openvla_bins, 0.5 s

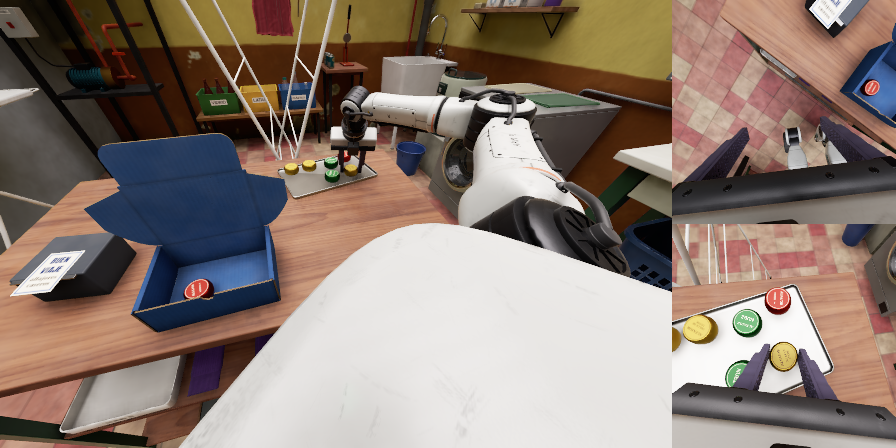R 52 -195 781, 1 36 93, 100 3 -3, 50. L -395 165 137, 0 73 68, 54 -58 61, 128. Base. Head -57 43. Camera 1215, 0 -73 -68

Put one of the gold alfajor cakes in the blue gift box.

125 116 101 128 128 128 99 128 128 128 128 128 128 255 128 128 128 128 128
